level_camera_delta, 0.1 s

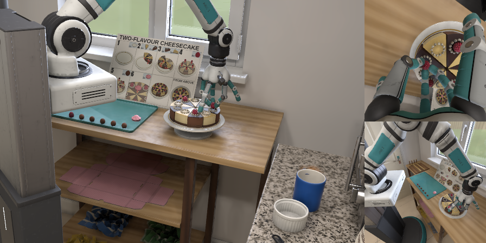R 154 592 1522, -1 100 0, -67 0 74, 16, tips 0 -15 147, 102 -33 138, 9 13 147, -10 13 147, -102 -33 138. Base. Camera 727, 2 41 91, 100 -6 0

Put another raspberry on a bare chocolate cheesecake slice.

R500508500500501500485t500503499i500500500m497497498r502498499l500500500 B500500500
